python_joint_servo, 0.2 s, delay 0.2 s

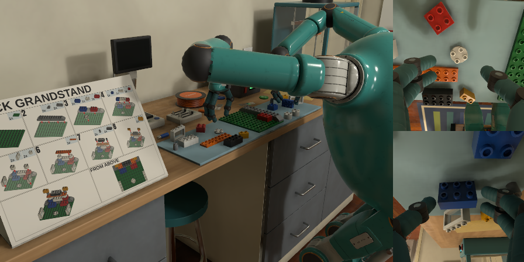R joints 132 57 -109 118 92 -91 79, 445 -217 40, 5 -49 -87, 100 9 1, 58, tips 0 -38 145, 12 37 146, -12 37 146. L joints 106 77 -70 117 -83 88 -25, 462 212 77, 1 0 -100, 0 -100 0, 57, tips 0 38 146, 12 -36 147, -12 -37 147. Torso joints 374. Base. Camera -319 1129 494, 65 -67 -37, -72 -70 0
right.servo_j([2.300, 0.996, -1.897, 2.061, 1.603, -1.585, 1.386])
right.gripper.move(0.058)
right.move_thumb(0.000, -0.038, 0.145)
right.move_index(0.012, 0.037, 0.146)
right.move_middle(-0.012, 0.037, 0.146)
left.servo_j([1.857, 1.345, -1.218, 2.049, -1.448, 1.541, -0.434])
left.gripper.move(0.057)
left.move_thumb(0.000, 0.038, 0.146)
left.move_index(0.012, -0.036, 0.147)
left.move_middle(-0.012, -0.037, 0.147)
torso.move(0.374)
base.move(0.000, 0.000, 0.000)

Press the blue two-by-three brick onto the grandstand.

right.servo_j([2.293, 0.808, -1.958, 1.980, 1.607, -1.730, 1.474])
right.gripper.move(0.059)
right.move_thumb(0.000, -0.039, 0.145)
left.servo_j([1.855, 1.345, -1.219, 2.049, -1.449, 1.539, -0.434])
left.move_middle(-0.012, -0.036, 0.147)
